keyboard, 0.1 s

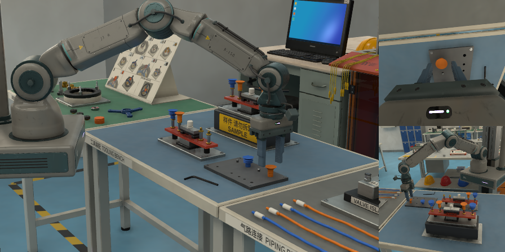R 214 535 1598, 0 100 -1, -84 0 -55, 48. Base. Camera 591, 0 27 96, 100 0 0

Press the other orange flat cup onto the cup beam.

> f7
